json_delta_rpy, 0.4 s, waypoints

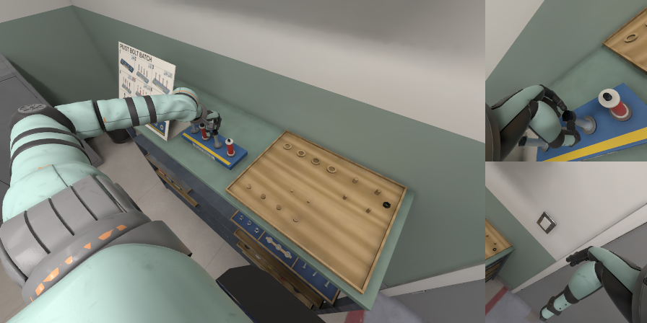R 406 -351 507, 0 0 -100, 100 0 0, 81, tips 13 -10 103, 18 89 104, 3 90 105. L 428 498 91, -2 -1 -100, -96 -29 2, 13, tips 14 -21 90, 14 -57 92, 5 -36 62. Base. Head 40 47. Camera 99 51 580, 45 44 -77, 64 -76 -6

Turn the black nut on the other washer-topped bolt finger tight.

{"right": {"position": {"x": -0.8, "y": 0.7, "z": 0.2}, "rotation": {"roll": 0.1, "pitch": -0.1, "yaw": 0.0}}, "left": {"position": {"x": 0.5, "y": 1.9, "z": 1.3}, "rotation": {"roll": 0.7, "pitch": -0.6, "yaw": 10.9}, "grip": 0.17, "thumb": {"thumb_x": 0.0, "thumb_y": -0.1, "thumb_z": -0.1}, "index": {"index_x": -0.4, "index_y": 0.2, "index_z": -0.1}, "middle": {"middle_x": 0.4, "middle_y": 0.1, "middle_z": -0.6}}, "base": {"forward": 0.2, "left": -0.5, "turn_left": 0.0}}
